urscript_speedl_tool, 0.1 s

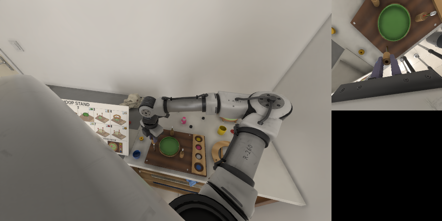R -66 505 327, 0 100 1, 74 0 -67, 20. Base. Camera 649, 0 68 73, 100 0 0

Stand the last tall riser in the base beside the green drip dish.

speedl(in_tool([-0.004, 0.004, 0.012, 0.00, 0.00, 0.00]), a=5)
rq_move(254)
set_base([0.000, 0.000, 0.00])
